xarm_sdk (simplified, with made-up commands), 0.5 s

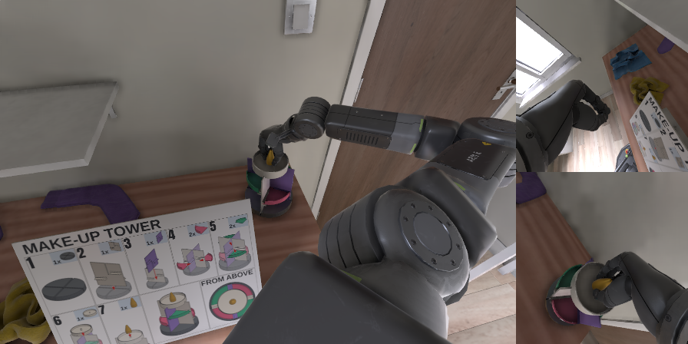R 336 -508 194, 4 0 -100, 97 -22 4, 18, tips 15 29 124, 21 62 125, 4 61 125, -12 56 122, -28 59 109. L 410 74 383, 0 0 -100, -52 -85 0, 0, tips 13 -40 123, 23 -46 124, 7 -50 125, -10 -41 61, -21 -40 55. Base. Head -52 45. Camera 42 -66 675, 43 -55 -71, -79 -61 0
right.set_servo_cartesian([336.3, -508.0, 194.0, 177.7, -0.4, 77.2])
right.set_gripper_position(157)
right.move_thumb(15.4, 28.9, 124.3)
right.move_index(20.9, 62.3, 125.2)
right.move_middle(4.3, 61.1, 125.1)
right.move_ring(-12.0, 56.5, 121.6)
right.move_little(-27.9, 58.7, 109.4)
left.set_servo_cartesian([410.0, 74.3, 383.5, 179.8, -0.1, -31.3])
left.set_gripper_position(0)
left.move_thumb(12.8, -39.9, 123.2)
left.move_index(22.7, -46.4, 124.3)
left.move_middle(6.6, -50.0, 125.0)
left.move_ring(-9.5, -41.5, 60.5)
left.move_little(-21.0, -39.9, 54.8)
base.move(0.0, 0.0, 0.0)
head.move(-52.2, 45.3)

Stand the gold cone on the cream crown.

right.set_servo_cartesian([336.3, -508.0, 193.4, 177.9, -0.4, 77.2])
right.set_gripper_position(267)
right.move_thumb(15.2, 22.4, 124.4)
right.move_index(21.1, 70.2, 125.3)
right.move_middle(4.3, 70.0, 125.2)
right.move_ring(-12.0, 65.4, 121.6)
right.move_little(-28.0, 67.6, 109.4)
left.set_servo_cartesian([410.5, 73.8, 383.5, 179.7, 0.0, -31.3])
left.set_gripper_position(1)
left.move_thumb(12.8, -42.9, 122.2)
left.move_index(23.8, -48.6, 124.4)
left.move_middle(6.5, -48.8, 124.8)
left.move_ring(-9.6, -41.7, 60.3)
left.move_little(-20.7, -39.9, 54.7)
